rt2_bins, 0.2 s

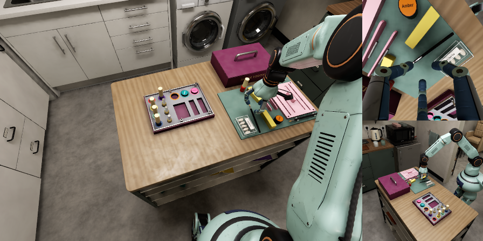R 536 -59 77, 0 1 -100, -56 83 0, 45, tips 0 -30 146, 26 15 147, -27 15 147. Base. Head 7 59. Camera 37 218 700, 52 6 -85, 12 -99 0

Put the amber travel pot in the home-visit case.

0 119 90 128 128 127 113 175 128 128 128 128 128 128 128 128 128 128 128 128 128 128
